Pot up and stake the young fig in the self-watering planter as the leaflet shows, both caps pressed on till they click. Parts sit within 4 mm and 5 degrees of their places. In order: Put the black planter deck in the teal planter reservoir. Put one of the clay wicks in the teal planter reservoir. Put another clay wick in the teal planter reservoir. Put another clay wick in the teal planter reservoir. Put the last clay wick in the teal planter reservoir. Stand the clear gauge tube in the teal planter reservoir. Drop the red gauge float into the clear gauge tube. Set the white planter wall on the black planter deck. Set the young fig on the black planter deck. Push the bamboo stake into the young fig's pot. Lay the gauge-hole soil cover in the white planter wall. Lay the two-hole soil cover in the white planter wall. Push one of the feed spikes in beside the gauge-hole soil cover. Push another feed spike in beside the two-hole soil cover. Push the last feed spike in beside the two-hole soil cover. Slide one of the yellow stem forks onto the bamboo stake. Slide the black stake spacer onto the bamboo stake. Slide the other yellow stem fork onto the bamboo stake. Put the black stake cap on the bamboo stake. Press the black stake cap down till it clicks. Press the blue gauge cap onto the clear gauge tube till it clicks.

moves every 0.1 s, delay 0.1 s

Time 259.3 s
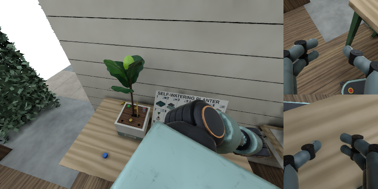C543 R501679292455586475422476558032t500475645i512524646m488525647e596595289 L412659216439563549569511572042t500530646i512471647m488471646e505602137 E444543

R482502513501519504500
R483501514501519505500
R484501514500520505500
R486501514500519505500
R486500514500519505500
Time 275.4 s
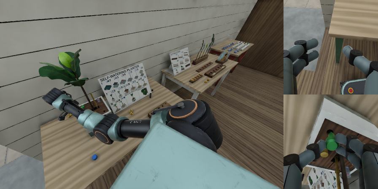C543 R400641350509597522409499542014t500484645i512515646m488516647e466597303 L412659216439563549569511572042t500530646i512471647m488471646e505602137 E444543

R501500500
R501499500
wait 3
R502502501
R503503501
R503503501
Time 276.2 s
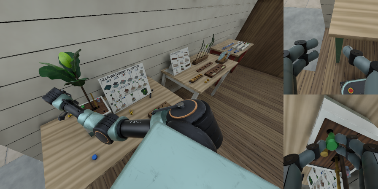C543 R400641351509597522409499542014t500484645i512515646m488516647e466597304 L412659216439563549569511572042t500530646i512471647m488471646e505602137 E444543

R502503500
R501504500
R501506500
R502508501
R502511501
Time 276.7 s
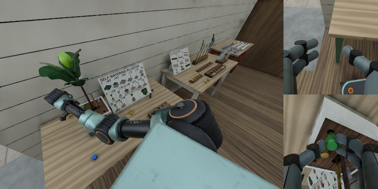C543 R401643351509597522409499542014t500484645i512515646m488516647e466598304 L412659216439563549569511572042t500530646i512471647m488471646e505602137 E444543

R502515502
R502518502
R502516502
R502513502
R501507501
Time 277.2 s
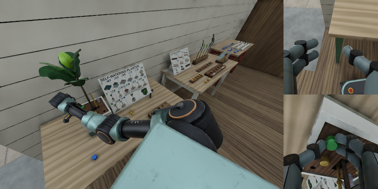C543 R402650352509597522409499542014t500484645i512515646m488516647e467599304 L412659216439563549569511572042t500530646i512471647m488471646e505602137 E444543

R501503500
Rt500513495i500492497
Rt500512495
Rt500509497i500494498m500491497
R501501500t500503499i500498499m500497499
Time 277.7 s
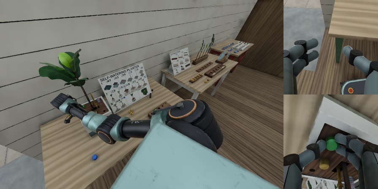C543 R402652352509597522409499542014t500484645i512515646m488515647e468599304 L412659216439563549569511572042t500530646i512471647m488471646e505602137 E444543

R501500500t500499500i500501500m500501500
Rt500498500i500502500m500502500
R500499500t500497500i500503500m500503500
R499492499t500496500i500505500m500504500
R499485496t500494499i500508500m500507499
